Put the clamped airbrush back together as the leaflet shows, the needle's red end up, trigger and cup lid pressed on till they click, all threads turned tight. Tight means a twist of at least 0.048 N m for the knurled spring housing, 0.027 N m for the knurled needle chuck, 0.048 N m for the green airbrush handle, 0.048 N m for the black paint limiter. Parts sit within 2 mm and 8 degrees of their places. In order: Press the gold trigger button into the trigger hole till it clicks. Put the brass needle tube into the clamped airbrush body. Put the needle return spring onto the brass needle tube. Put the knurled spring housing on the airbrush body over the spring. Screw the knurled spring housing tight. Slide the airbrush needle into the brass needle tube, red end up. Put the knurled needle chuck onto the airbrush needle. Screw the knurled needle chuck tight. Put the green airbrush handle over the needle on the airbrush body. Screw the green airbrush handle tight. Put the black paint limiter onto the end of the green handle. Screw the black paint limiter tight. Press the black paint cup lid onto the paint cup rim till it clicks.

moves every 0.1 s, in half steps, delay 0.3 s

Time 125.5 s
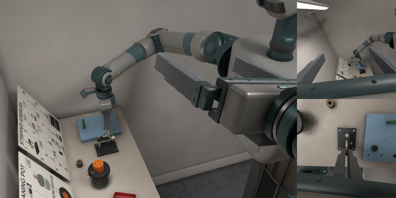C536 R452737519500600500500500600007e513659578 L516559351463516591591524533128e594611269

R503500499500618500500
R503500499500594500500
R503500499500560500500
hold
hold
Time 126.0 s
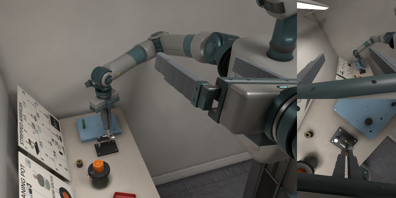C536 R452737520500600500579500561007e514663577 L516559352463516591591524533128e594611269

hold
hold
hold
R503500499500510500500
R503500499500520500500
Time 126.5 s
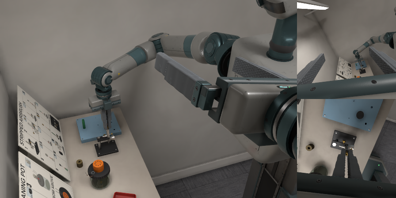C536 R452737520500600500590500544007e514663577 L516559352463516591591524533128e594611269

R503500499500526500500
R503500499500530500500
R503500499498530499500
R503500499498532499500
R503498499498532499500
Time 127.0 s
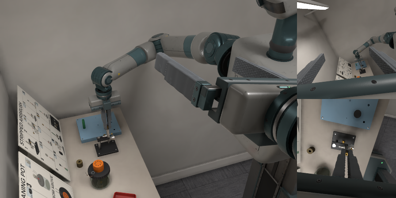C536 R452737520500600500594500533007e514664577 L516559351463516591591524533128e594611269

R503498499500532500500
R503498499500532500500
R503498499500530500500
R503498499500530500500
R503498499500532500500
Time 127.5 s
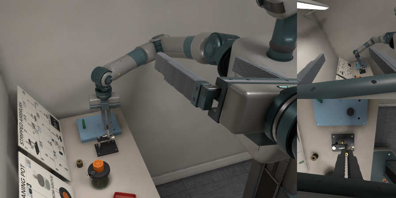C536 R452737520500600500599500511007e515665577 L516559352463516591591524533128e594611269

R503498499500532500500
R503498499498532499500e498502499
R503498499498532499500
R503498499498532499500
R503498499500532500500
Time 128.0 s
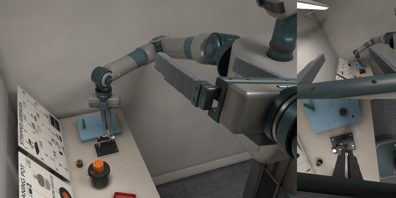C536 R452737520500600500599500489007e515666576 L516559352463516591591524533128e594612269

R503498499500530500500
R503498499500522500500
hold
hold
hold
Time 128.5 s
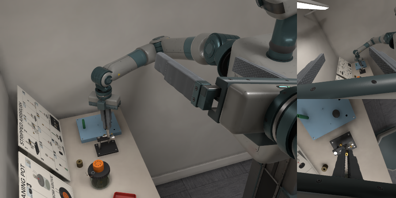C536 R452737520500600500595500469007e515667576 L516559352463516591591524533128e594612269

R502498501500500500500
hold
hold
hold
hold
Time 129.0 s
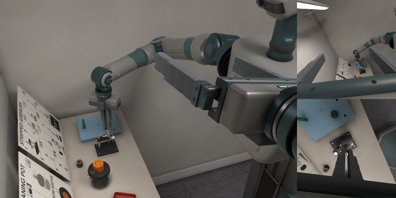C536 R452737520501600500594500467007e515667576 L516559352463516591591524533128e594612269

R503498499500500500510
hold
hold
R502498501
hold
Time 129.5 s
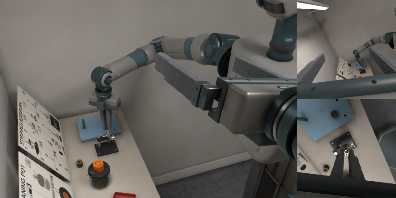C536 R452737519501600500594500467017e515667576 L516559351463516591591524533128e594612269

R502484501
R502462501
R495438506500488500503
R485422517500468500504
R464430536500442500500
R444454555500418500500
R429484565500400500500e478466500
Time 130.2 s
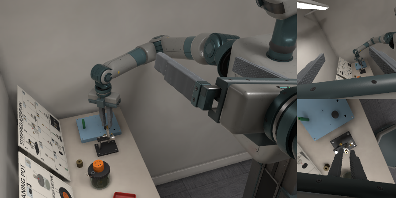C536 R452731520501600500595500470021e514663577 L516559351463516591591524533128e594612269

R423506569499390502500e474462498
R425522570499386502505e471468495
R429532567499384502500e472486488
R431542566499382502500e471502481
R433550563501382503500e470512476
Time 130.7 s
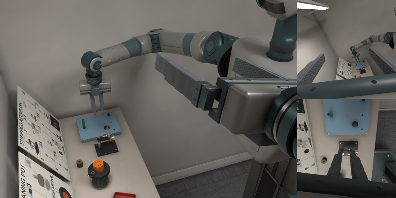C536 R439725531501600500595499530026e509656577 L516559351463516591591524533128e594612269

R433560563501384503500
R435574559500388504500
R442582554501400503500
R459578538501426503500
R478564522501452503500
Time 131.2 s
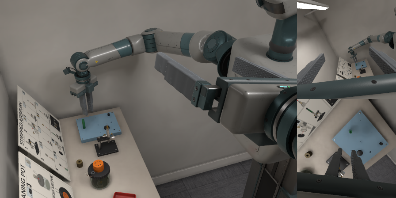C536 R425735544501600500544500590026e503658573 L516559352463516591591524533128e594612269

R490538511
R498518504
hold
hold
hold
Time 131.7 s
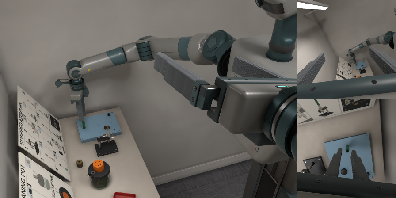C536 R418748550501600499503501600026e500663568 L516559352463516591591524533128e594612269

R502510501
R504520502
R504530502502498501500
R504534502
R504534502
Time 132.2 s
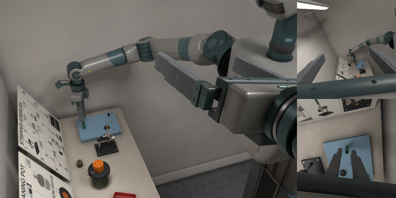C536 R418750550500600500503500600026e500664567 L516559352463516591591524533128e594612269

R502532501500500500500
R503524499
R503516499
R502508501
hold
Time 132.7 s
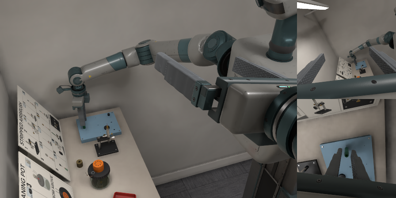C536 R418757550500600500502500600026e499667565 L516559352463516591591524533128e594612269

hold
hold
R501498498500500500482
hold
hold
hold
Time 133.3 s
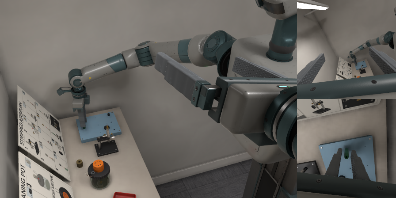C536 R418758550500600500502500600026e499668565 L516559352463516591591524533128e594612269

hold
R502498501499500502495
R502498501499500502504
hold
hold
hold
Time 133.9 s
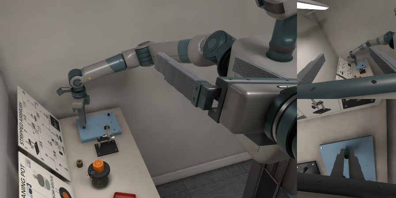C536 R418758550500600500502500600012e499668565 L516559352463516591591524533128e594612269

hold
R503476499
R503450499500496500500
R504414497500478500500
R510388494500452500500
R518376487500424500500
R529374478501404498500
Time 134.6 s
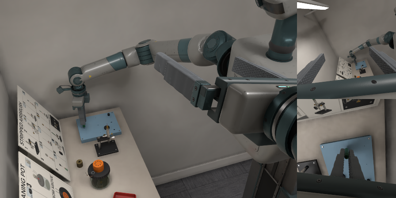C536 R418752550499600500499500600012e500664567 L516559352463516591591524533128e594612269

R538384468501390498500
R548396457499384497500
R559412449499380497500
R566428444499380497500
R574442436499380497500
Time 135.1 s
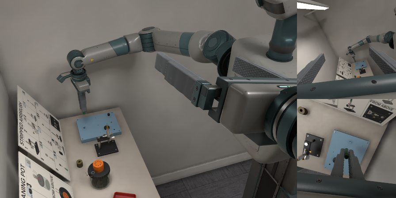C536 R423728545499600501439499579012e503652575 L516559352463516591591524533128e594612269

R579456430499380497500
R588470421499380497500
R593486417499382497500
R592504418499396497500
R581522426499414497500
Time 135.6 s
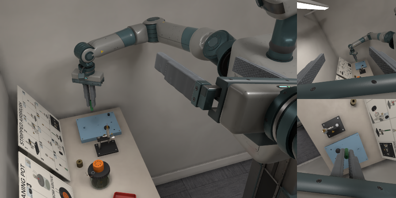C536 R437717532499600500400499508012e508644580 L516559352463516591591524533128e594612269

R560532447498442499500
R536534469498466499500
R518526487498484499500
R507518495
R504510497500496500500
